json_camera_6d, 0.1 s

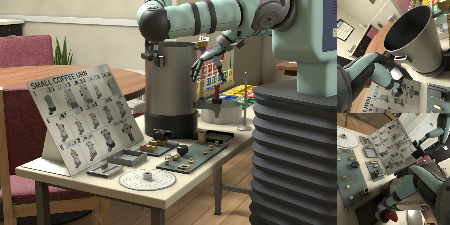R 135 -114 1783, 0 97 24, -100 0 2, 81, tips 13 -10 103, 18 89 104, 3 90 105. L -54 -197 1778, 0 97 24, 33 23 -92, 35, tips 13 -15 104, 20 -62 105, 5 -62 105. Base. Camera 548, 0 -97 -24
{"right": {"position": [0.135, -0.114, 1.783], "rotation": [-0.023, 0.241, -0.970, -1.000, -0.004, 0.023], "gripper": 0.081, "thumb": [0.013, -0.010, 0.103], "index": [0.018, 0.089, 0.104], "middle": [0.003, 0.090, 0.105]}, "left": {"position": [-0.054, -0.197, 1.778], "rotation": [0.945, -0.076, 0.319, 0.328, 0.227, -0.917], "gripper": 0.035, "thumb": [0.013, -0.015, 0.104], "index": [0.020, -0.062, 0.105], "middle": [0.005, -0.062, 0.105]}, "base": [0.000, 0.000, 0.000]}

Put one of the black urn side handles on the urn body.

{"right": {"position": [0.135, -0.114, 1.783], "rotation": [-0.023, 0.241, -0.970, -1.000, -0.004, 0.023], "gripper": 0.081, "thumb": [0.013, -0.010, 0.103], "index": [0.018, 0.089, 0.104], "middle": [0.003, 0.090, 0.105]}, "left": {"position": [-0.053, -0.223, 1.784], "rotation": [0.823, -0.138, 0.551, 0.568, 0.204, -0.797], "gripper": 0.020, "thumb": [0.014, -0.033, 0.101], "index": [0.019, -0.053, 0.103], "middle": [0.005, -0.054, 0.103]}, "base": [0.000, 0.000, 0.000]}
